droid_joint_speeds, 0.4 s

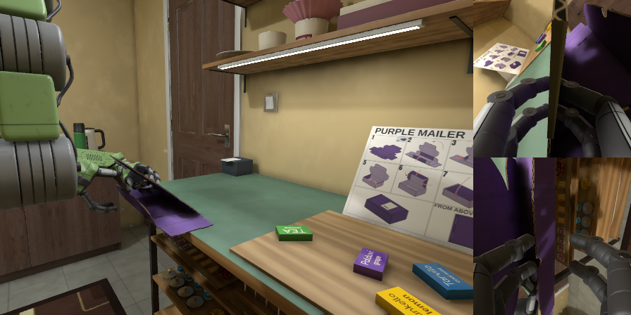R joints -91 -38 11 125 -11 -118 -56, 271 -37 901, 77 0 -64, -64 0 -77, 39, tips 19 -28 146, 18 28 147, -18 28 146, -18 -28 147. L joints 23 -19 35 61 120 -123 -22, 418 80 893, 20 -96 -17, -66 0 -75, 0, tips 18 5 145, 18 -7 146, -18 -7 145, -18 5 146. Torso joints 761. Base. Camera 67 -814 1136, 63 76 -16, 77 -64 1

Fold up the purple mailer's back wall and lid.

[0.00, 0.00, 0.00, 0.00, 0.00, 0.00, 0.00, 0.69, 0.000, 0.000, 0.000, 0.000, 0.000, 0.000, 0.000, 0.000, 0.000, 0.000, 0.000, 0.000, -0.04, 0.04, 0.11, -0.06, -0.04, -0.04, 0.47, 1.00, 0.000, 0.000, 0.000, 0.000, 0.000, 0.000, 0.000, 0.000, 0.000, 0.000, 0.000, 0.000, 0.000, 0.000, 0.000, 0.000]
